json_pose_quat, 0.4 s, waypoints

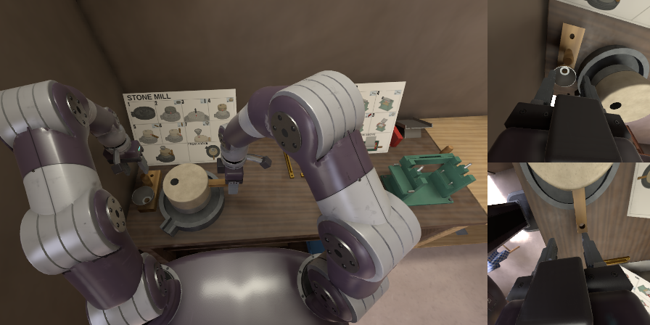R 367 10 185, 0 6 -100, 100 0 0, 50. L 448 334 165, 0 0 -100, 4 -100 0, 50. Base. Camera 14 -3 799, 57 -4 -82, -6 -100 0
{"right": {"position": [0.367, 0.010, 0.185], "rotation": [0.021, -0.706, -0.707, -0.024], "gripper": 0.050}, "left": {"position": [0.448, 0.334, 0.165], "rotation": [0.001, 1.000, 0.021, -0.001], "gripper": 0.050}, "base": [0.000, 0.000, 0.000]}

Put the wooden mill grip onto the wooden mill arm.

{"right": {"position": [0.298, -0.111, 0.179], "rotation": [0.009, -0.706, -0.708, -0.005]}, "left": {"position": [0.463, 0.339, 0.164], "rotation": [-0.001, 0.998, 0.068, 0.003]}}
